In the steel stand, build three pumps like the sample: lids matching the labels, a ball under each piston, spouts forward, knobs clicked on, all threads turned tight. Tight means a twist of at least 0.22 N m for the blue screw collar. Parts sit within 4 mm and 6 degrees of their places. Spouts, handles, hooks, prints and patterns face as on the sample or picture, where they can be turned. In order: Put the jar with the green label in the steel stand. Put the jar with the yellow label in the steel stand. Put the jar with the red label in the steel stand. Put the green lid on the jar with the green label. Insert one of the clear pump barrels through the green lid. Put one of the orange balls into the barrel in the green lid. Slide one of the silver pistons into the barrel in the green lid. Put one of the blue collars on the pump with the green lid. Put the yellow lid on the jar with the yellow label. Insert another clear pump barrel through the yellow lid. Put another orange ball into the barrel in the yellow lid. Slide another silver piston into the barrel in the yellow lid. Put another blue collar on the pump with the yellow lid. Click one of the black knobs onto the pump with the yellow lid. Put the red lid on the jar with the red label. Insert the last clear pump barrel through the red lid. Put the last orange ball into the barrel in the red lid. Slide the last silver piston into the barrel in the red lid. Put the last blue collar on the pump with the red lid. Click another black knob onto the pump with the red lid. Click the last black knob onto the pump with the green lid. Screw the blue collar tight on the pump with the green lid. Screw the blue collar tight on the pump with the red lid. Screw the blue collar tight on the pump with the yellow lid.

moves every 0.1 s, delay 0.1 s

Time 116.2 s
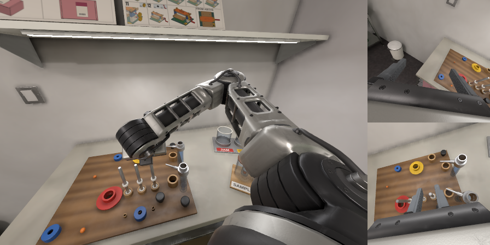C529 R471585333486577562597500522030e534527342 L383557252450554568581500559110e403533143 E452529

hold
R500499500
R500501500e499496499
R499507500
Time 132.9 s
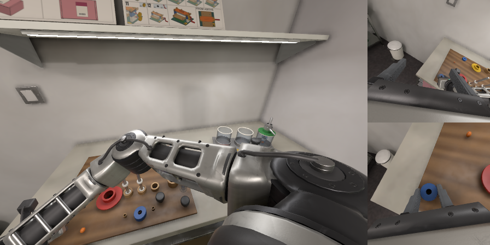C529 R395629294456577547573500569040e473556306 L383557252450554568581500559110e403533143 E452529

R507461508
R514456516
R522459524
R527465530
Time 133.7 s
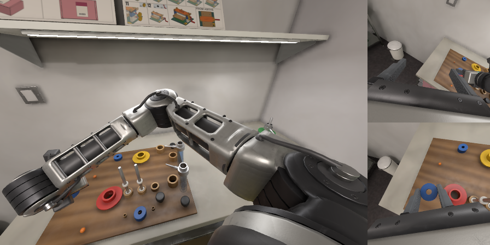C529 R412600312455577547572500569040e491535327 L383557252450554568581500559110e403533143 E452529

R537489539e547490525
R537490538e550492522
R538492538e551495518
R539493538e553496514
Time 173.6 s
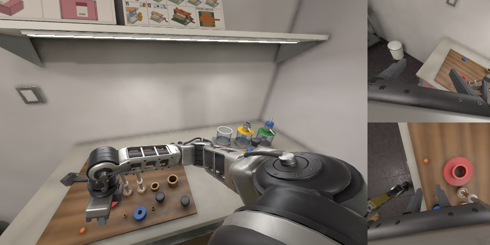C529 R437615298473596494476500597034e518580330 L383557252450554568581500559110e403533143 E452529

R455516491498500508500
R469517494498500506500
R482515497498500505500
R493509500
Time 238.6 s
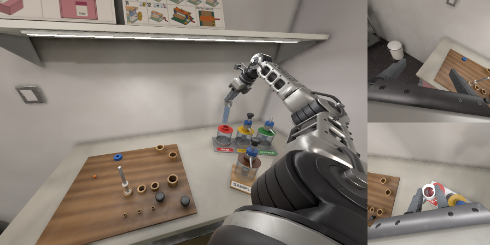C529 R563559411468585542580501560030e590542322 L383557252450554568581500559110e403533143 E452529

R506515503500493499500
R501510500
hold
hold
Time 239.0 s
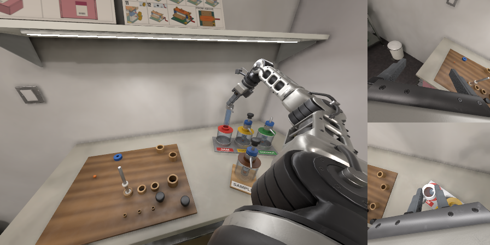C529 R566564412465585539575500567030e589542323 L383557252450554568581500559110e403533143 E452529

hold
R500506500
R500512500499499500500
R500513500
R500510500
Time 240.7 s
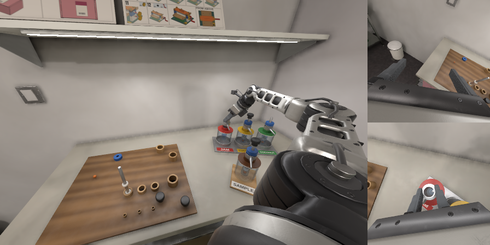C529 R566592412465585538574501567030e592543320 L383557252450554568581500559110e403533143 E452529

R500506500
R500501500
hold
hold
R500500500500500500518
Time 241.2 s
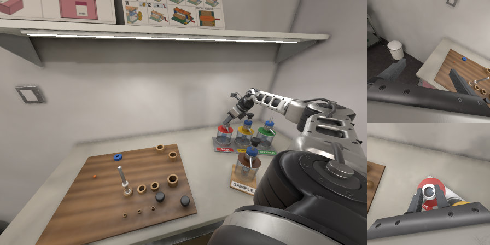C529 R565594412465585538574501567030e592543320 L383557252450554568581500559110e403533143 E452529

hold
hold
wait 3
R500489499
R497480498500500500486
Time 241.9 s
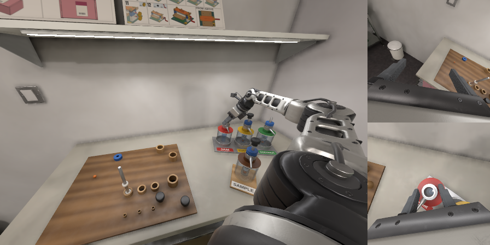C529 R566594412465585538574501567048e592543320 L383557252450554568581500559110e403533143 E452529

R484480494
R469486488e504502495
R457494483e504502494
R450500480e502501497
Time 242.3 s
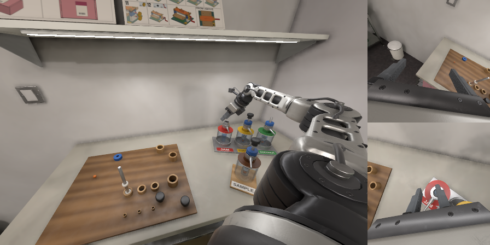C529 R559586409465586538574500567034e593543318 L383557252450554568581500559110e403533143 E452529

R447505479
R448507479
R448508479
R448509478
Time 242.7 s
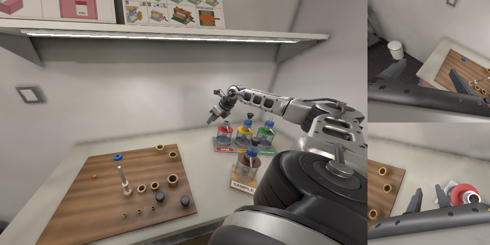C529 R536588401465585538574500567034e593542318 L383557252450554568581500559110e403533143 E452529

R448510479
R447510479
R448510479
R448509479500499500500
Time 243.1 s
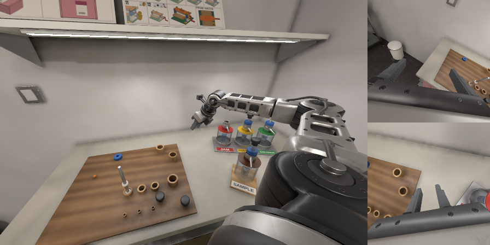C529 R513592391465585538574500567034e588542324 L383557252450554568581500559110e403533143 E452529

R448510479
R448510479e470500521
R449510479e466498521 Le501497500
R448509479
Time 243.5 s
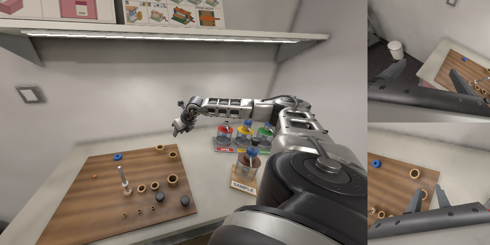C529 R491597382465586538573500568034e576543333 L383557252450554568581500559110e403533143 E452529

R448509480
R448510479
R449510479
R448510479500499501500
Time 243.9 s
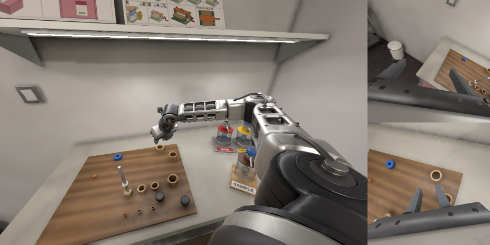C529 R468601373465586538573500568034e558543341 L383557252450554568581500559110e403532143 E452529

R449510479
R448510479e449502503
R448510479e447503498
R448509480 Le499501501
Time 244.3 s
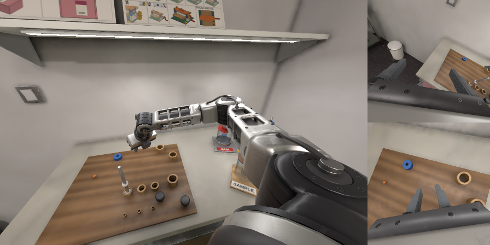C528 R445605364464585538573501568034e536545344 L383556252450554568581500559110e403532143 E452529

R449511479
R450513479
R449512479
R450515480
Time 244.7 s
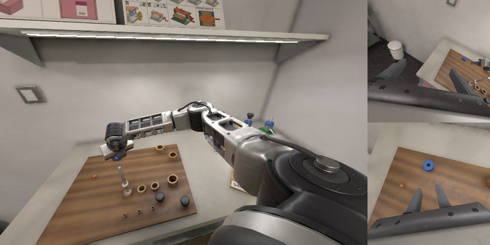C529 R423610355464585538573500568034e513550339 L383557252450554568581500559110e403534143 E452529

R452517481501499500500e452509472
R457518483
R470518488
R484517493
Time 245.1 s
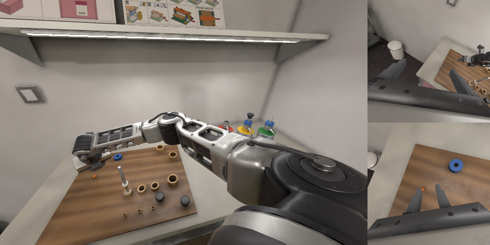C529 R402617347464585538573500569034e492554328 L383557252450554568581500559110e403533143 E452529

R494510499
hold
hold
R500500500
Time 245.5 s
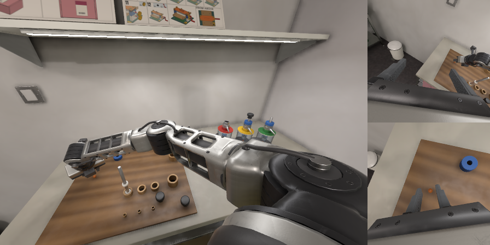C529 R398622345464585538572500569034e487557323 L383557252450554568581500559110e403533143 E452529

R500501500
R499507501
R499514502
R500516501
R500513501
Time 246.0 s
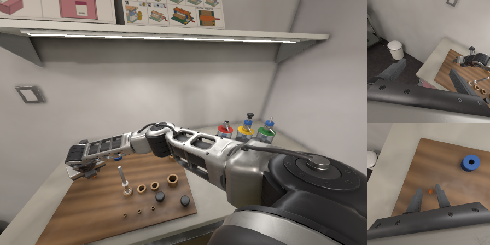C529 R397625345464585538572500569034e487559322 L383557252450554568581500559110e403533143 E452529

R500507501
hold
hold
R500500500500500500466
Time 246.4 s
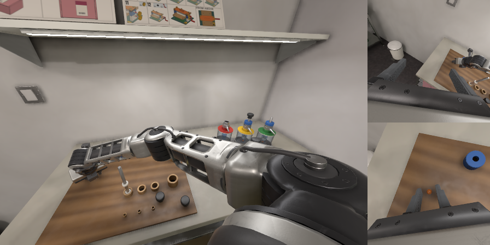C529 R397628345464585538572500569034e486561321 L383557252450554568581500559110e403533143 E452529

hold
hold
hold
hold
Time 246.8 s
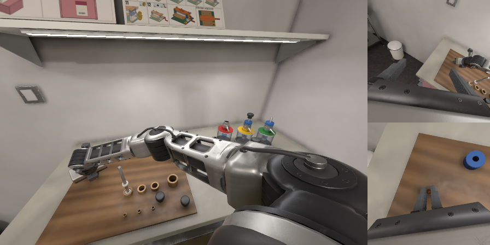C529 R397628345464585538572500569012e486561321 L383557252450554568581500559110e403533143 E452529

hold
R501492500
R504485502
R517482507500501500500
R531483513499502500500
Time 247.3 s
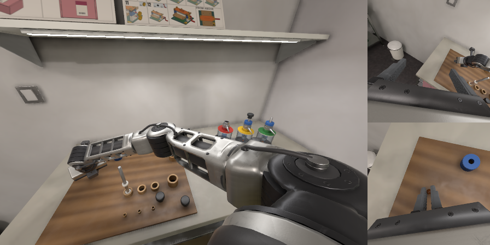C529 R399624346464585538572500569011e487559322 L383557252450554568581500559110e403533143 E452529

R542484517499502500500
R546485519500502500500
R549486519500502499500
R549486520500502499500
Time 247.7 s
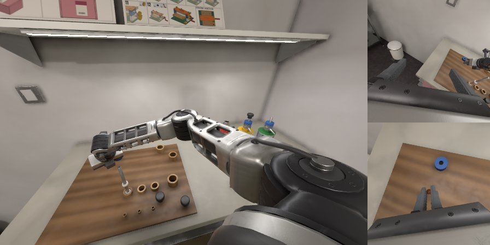C529 R417617353465585539575500567011e504554335 L383557252451554568581500559110e403534143 E452529

R549487520500502500500e546488516
R549487520500502500500e548486513
R549487520500503500500
R549488520
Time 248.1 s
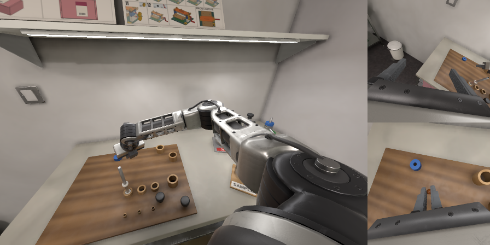C528 R438611362466585540577500564011e525548343 L383557252451554568581500559110e403533143 E452529

R548487520499502499500
R548488520500502499500
R548487520500503500500
R549487519
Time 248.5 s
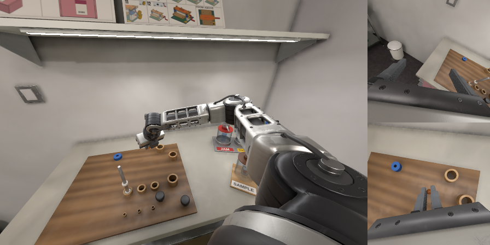C529 R460605370468585541579500562011e546545343 L383556252451554568581500559110e403533143 E452529

R549487520500502500500e542492489
R549488520500502500500
R549488520500503499500
R548488519
